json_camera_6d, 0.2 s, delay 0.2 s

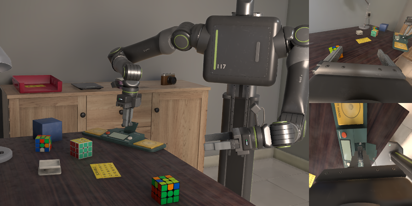R -113 81 1593, -11 97 22, 54 -13 83, 13. L 159 116 1147, -98 12 16, 15 -12 98, 110. Camera 451, 4 -98 -19
{"right": {"position": [-0.113, 0.081, 1.593], "rotation": [-0.833, -0.211, 0.511, 0.542, -0.126, 0.831], "gripper": 0.013}, "left": {"position": [0.159, 0.116, 1.147], "rotation": [-0.139, -0.986, -0.097, 0.149, -0.118, 0.982], "gripper": 0.110}}

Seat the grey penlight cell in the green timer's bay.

{"right": {"position": [-0.113, 0.087, 1.593], "rotation": [-0.810, -0.204, 0.550, 0.579, -0.132, 0.804], "gripper": 0.000}, "left": {"position": [0.160, 0.116, 1.147], "rotation": [-0.138, -0.986, -0.097, 0.149, -0.117, 0.982], "gripper": 0.110}}
